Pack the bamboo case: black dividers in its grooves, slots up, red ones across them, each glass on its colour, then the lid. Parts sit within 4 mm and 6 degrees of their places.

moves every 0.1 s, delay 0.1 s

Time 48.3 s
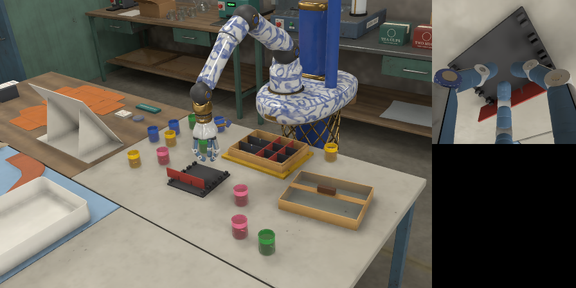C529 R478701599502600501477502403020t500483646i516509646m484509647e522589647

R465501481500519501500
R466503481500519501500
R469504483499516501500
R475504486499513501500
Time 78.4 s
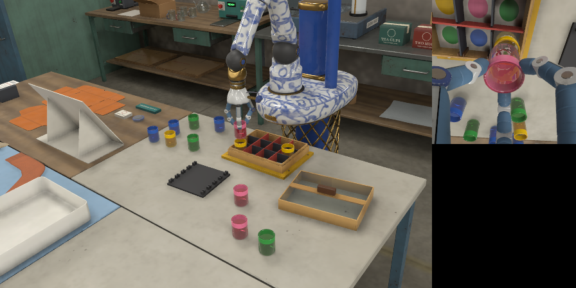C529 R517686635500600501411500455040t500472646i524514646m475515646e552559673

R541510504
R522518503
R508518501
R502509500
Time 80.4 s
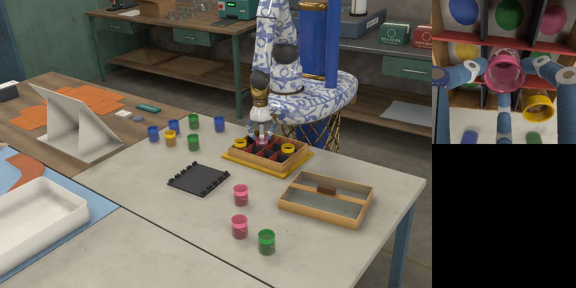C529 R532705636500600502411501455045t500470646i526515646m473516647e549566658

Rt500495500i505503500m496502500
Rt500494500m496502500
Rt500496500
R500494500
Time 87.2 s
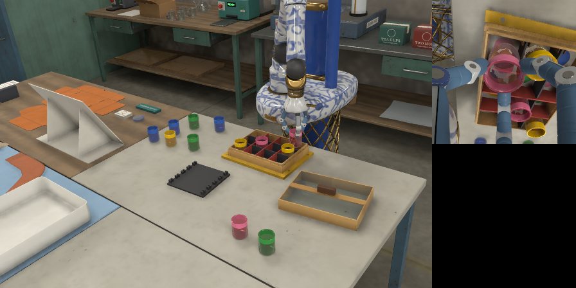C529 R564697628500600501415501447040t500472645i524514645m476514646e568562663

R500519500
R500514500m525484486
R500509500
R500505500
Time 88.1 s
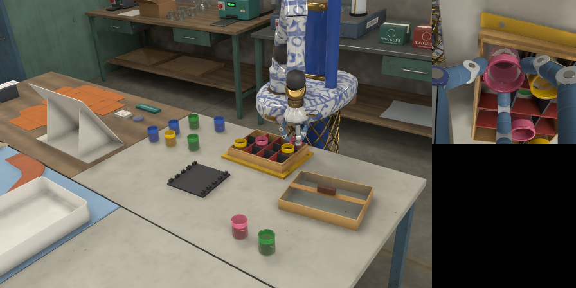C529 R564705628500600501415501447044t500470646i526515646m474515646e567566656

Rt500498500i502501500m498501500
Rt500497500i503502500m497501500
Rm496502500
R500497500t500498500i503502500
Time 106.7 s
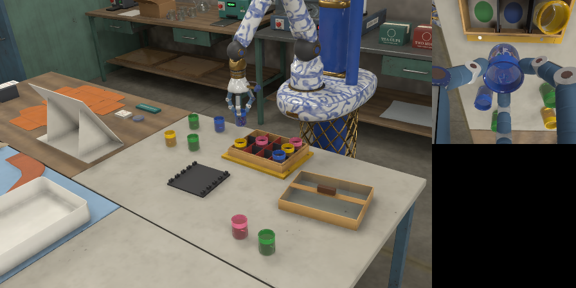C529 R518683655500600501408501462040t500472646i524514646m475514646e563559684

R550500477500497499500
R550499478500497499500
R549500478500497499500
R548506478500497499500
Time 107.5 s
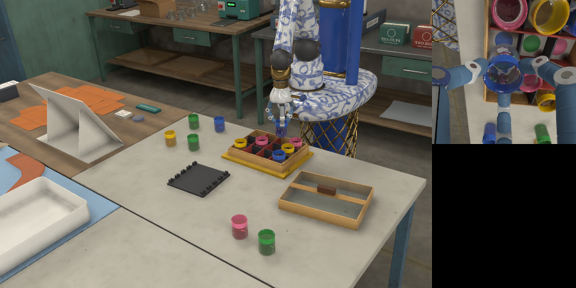C529 R553692638501600501411501455040t500472646i524514646m475514646e572560675

hold
R500500501
hold
R499501500
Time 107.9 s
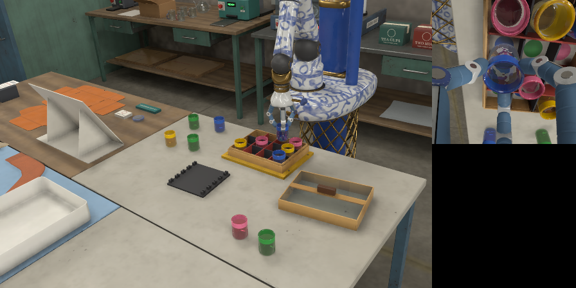C529 R553693638501600501411501455040t500472646i524514646m475514646e572560674

R500507500
R501514500
R500519500
R500520500
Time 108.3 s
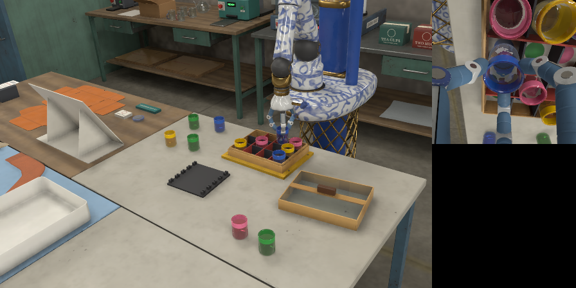C529 R553699638501600501411501455040t500472646i524514646m475514646e569563669

R500517500
R500512500
R500507500
R500504501t500515494i481489491m520488491
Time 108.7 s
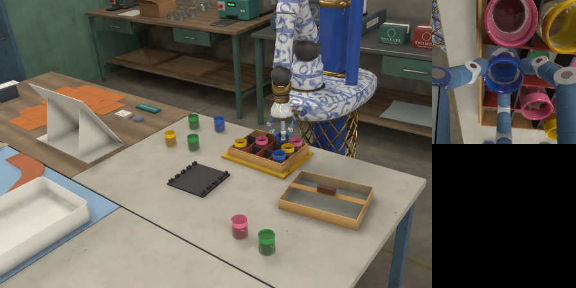C529 R553704638501600501411501455040t500472646i524514646m475514646e567566664

R500502500t500505499i493496498m507496498
R500501500t500499500i501500500m499500500
Rt500499500i501501500m499501500
Rt500499500i501501500m499501500
Rt500498500i502501500m499501500
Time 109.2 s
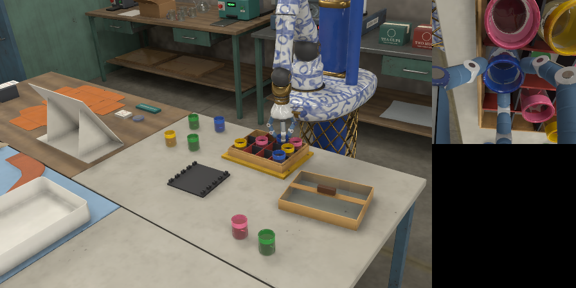C529 R553705638501600501411501455045t500469646i526515646m473516646e566567664

Rt500495500i505503500m496502500
Rt500495500i505503500m496502500
Rm497502500
R500492500
R499478500
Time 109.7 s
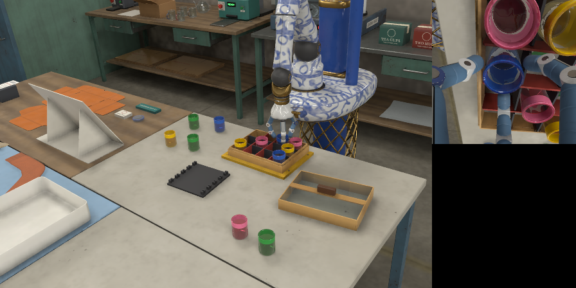C529 R553705638501600501411501455055t500464646i531518646m469518646e567566665

R488474503t500497500i503501500m498501500
R469480507500499500500
R455489510t500498500i502501500
R450496511
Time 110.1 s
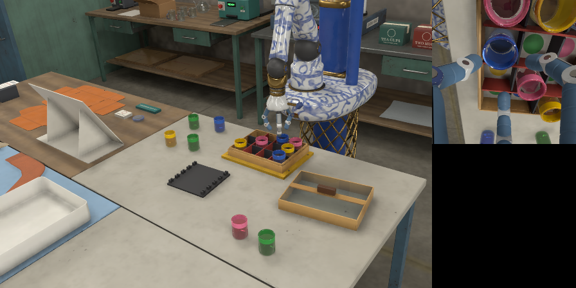C529 R544695640501600500411501454060t500462646i533519646m467519646e565562674

R449500511
R449501511500499501500
R449501511
R450500512
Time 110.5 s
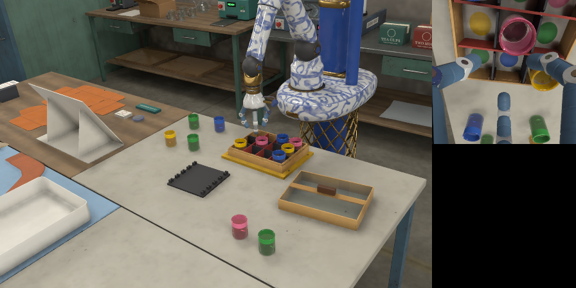C529 R522695646502600500412502453061t500462646i533519646m467519646e554566676

R449500511
R449501511500499501500
R450501511
R450500511
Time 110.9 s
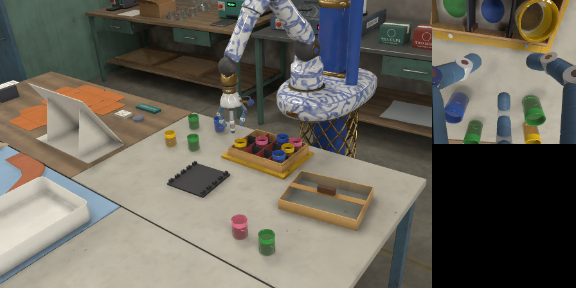C529 R499696651502600500412502452061t500462646i533519646m467519646e542572678

R450500511
R450501511500499501500
R450501511
R450501511
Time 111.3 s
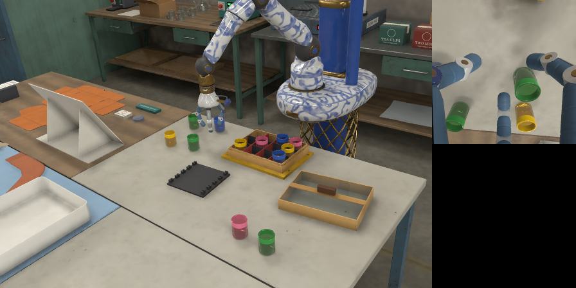C529 R477696657502600500413502451061t500462646i533519646m467519646e530580680

R450501511
R450500511500499501500
R450501511
R451504511
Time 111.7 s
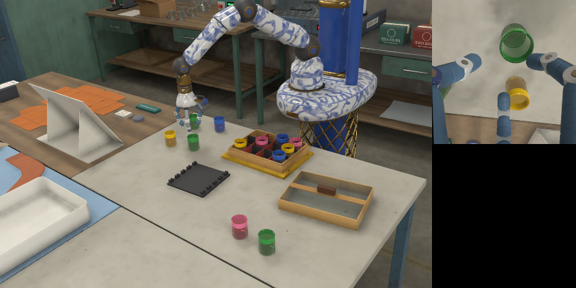C529 R454696663502600501413502450061t500462646i533519646m467519646e519594683

R456505509
R466504507
R479503504
R491502501
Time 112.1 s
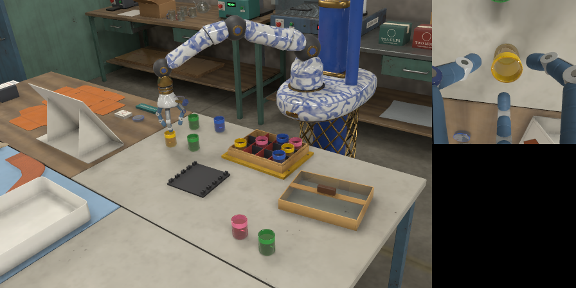C529 R437698667502600500413502450061t500462646i533519646m467519646e511609685

hold
hold
R501505500
R502511500t500502500i498499500m502499500
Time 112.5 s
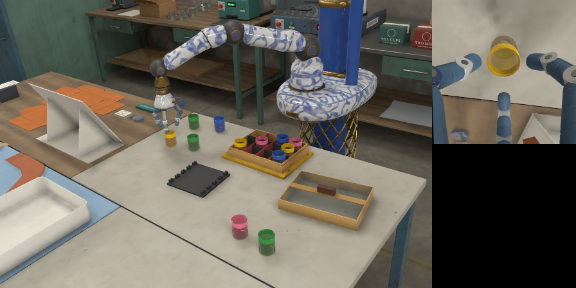C529 R436699667501600500413501450061t500462646i533519646m467519646e510610685

R501515500t500504499i495497499m505497499
R500517500t500502500i498499500m501499500
R500513500t500504500i496498500m504498500
R500506500t500504501i497498501m503498501
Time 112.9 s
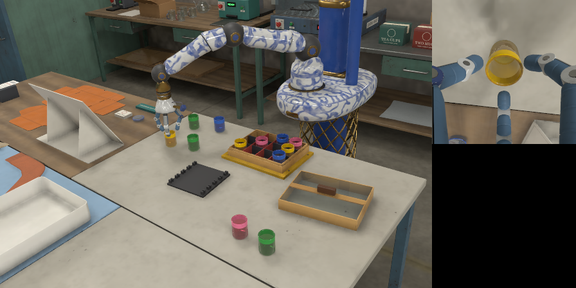C529 R436705667501600500413501450054t500464646i530517646m470517646e510613685

R501502500t500504500i496498500
Rt500505500i496498500m504498500
R500500500t500504499i495497499m505497499
Rt500511497i486492495m514492495
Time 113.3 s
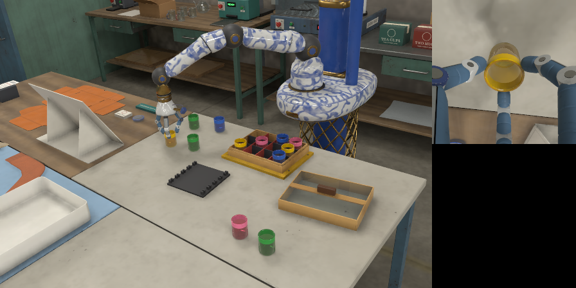C529 R437707667501600500413501450046t500469646i527515646m473515647e509613685

R500498500t500517494i479488490m522488490
R503486499t500516494m520489491
R507472499500499500500t500514495i483490493m518490492
R515461498t500512496i485492494m516491493
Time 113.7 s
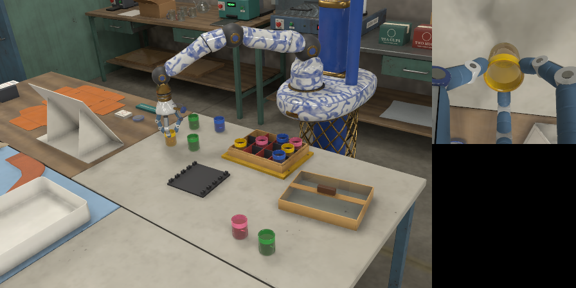C529 R437703667501600500413501450041t500471646i524514646m475514646e511608685

R524458496t500511496i486492494m514491494
R533463495t500510496i487493495m513492494
R540472494500500499500t500512495i484491493m516490493
R545484493t500519492i477487488m524486487
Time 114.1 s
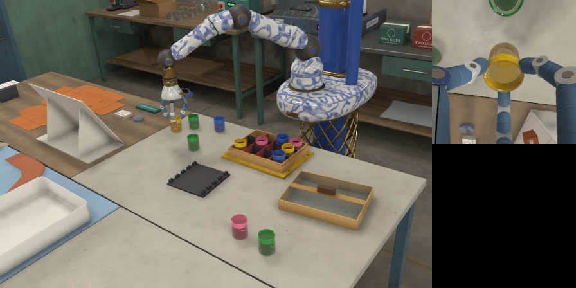C529 R449687665500600500414500450041t500471646i524514646m475514646e522588685

R549494492500499499500t500520491i476486487m525485486
R550498492
R551499492i476486487
R551500492
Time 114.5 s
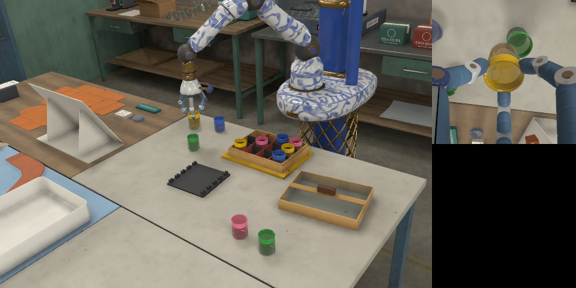C529 R471684661500600500414500449040t500472646i524514646m475514646e536574684

R550500492
R550499492501499499500
R550499492
R550499492
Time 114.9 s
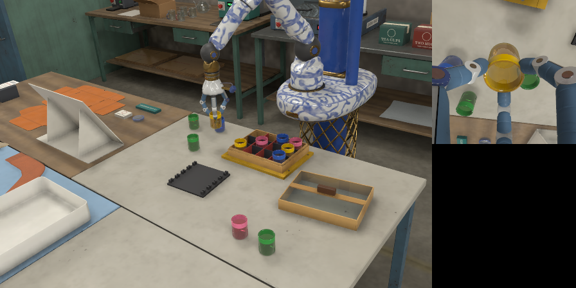C529 R490684657500600501414500448040t500472646i524514646m475514646e545567684

R550500492
R550500492500499499500
R549499492
R550499492
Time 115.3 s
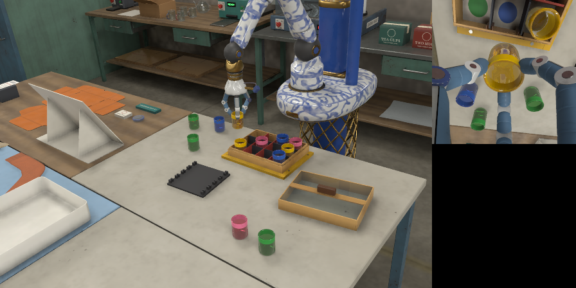C529 R515684652500600501415501448040t500472646i524514646m475514646e561560684

R550501492
R547507492
R542514493
R526520496
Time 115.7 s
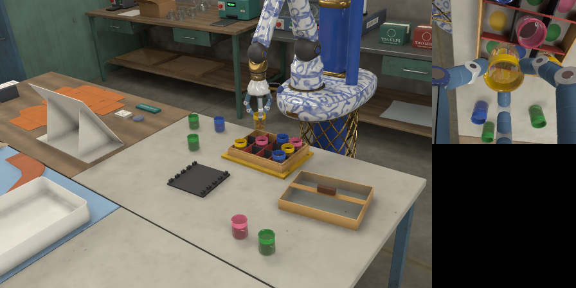C529 R534685649500600501415501447040t500472646i524514646m475514646e568558685

R510522499
R502514500499499499500
hold
hold
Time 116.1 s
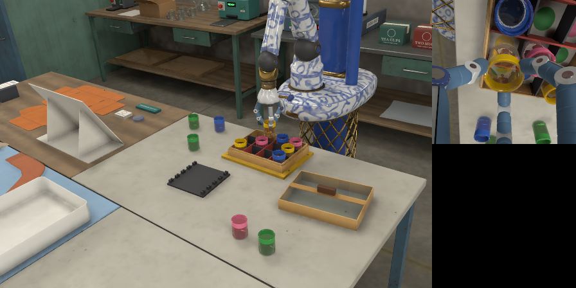C529 R541693647501600501415501447040t500472646i524514646m475514646e566560680

hold
R500507499m524484487
R501514499
R501518499
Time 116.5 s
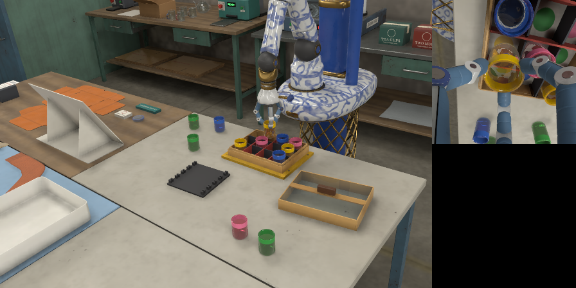C529 R542695647501600500415501447040t500472646i524514646m475514646e564561677

R500520500
R500517501
R500512500
R500507500
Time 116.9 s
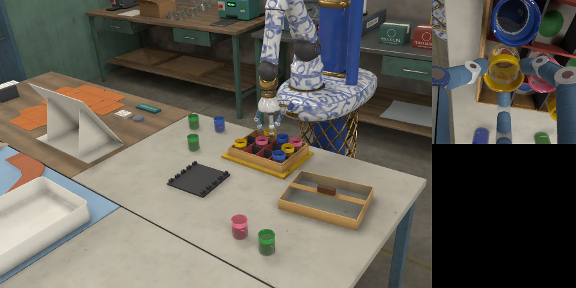C529 R542703647501600501415501447040t500472646i524514646m475514646e559565672

R500504500500501500500t500515494i482489491m519487491
Rt500505499i493496498m507495498
R500501500t500499500i501500500m499500500
Rt500499500i501501500m499501500
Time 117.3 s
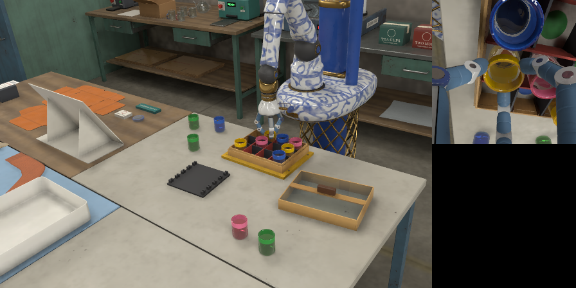C529 R542705647501600501415501448042t500471646i524514646m475514646e559566671

Rt500499500i501501500m499501500
Rt500498500i501501500m499501500
Rt500497500i503502500m497502500
Rt500497500
Ri503502500
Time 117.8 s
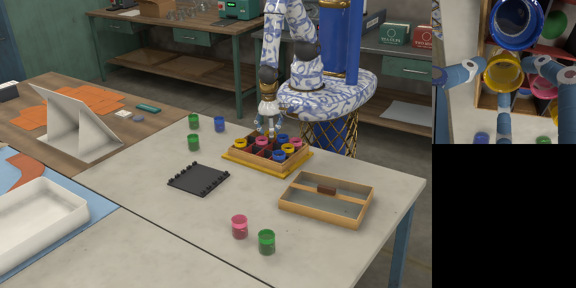C529 R542705647501600501415501448048t500468646i527515646m472516646e558566670

R500493500t500498500m498501500
R500483500i502501500
R500479501
R500481501
